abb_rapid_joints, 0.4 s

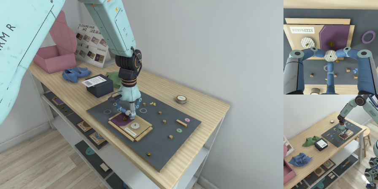R joints 1 33 105 0 34 -43, 474 -9 43, 0 0 -100, 75 66 0, 32, tips 0 -24 132, 21 11 132, -21 11 132. Torso joints 274. Base. Camera 3 -250 483, 78 31 -54, 39 -92 3
MoveAbsJ [1.1,32.8,104.7,0.3,34.5,-42.6], vmax, fine, tool0;
g_MoveTo 31.6;
Set_thumb [0.0,-24.2,132.2];
Set_index [20.7,11.1,132.5];
Set_middle [-20.7,11.5,132.2];
Set_torso [273.6];
Set_base [0.0,0.0,0.0];

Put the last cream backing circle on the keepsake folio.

MoveAbsJ [1.0,33.0,104.6,0.8,34.7,-42.4], vmax, fine, tool0;
g_MoveTo 16.9;
Set_thumb [0.0,-16.2,128.2];
Set_index [8.6,5.2,125.3];
Set_middle [-8.8,5.5,125.1];
Set_base [-0.2,0.0,0.0];
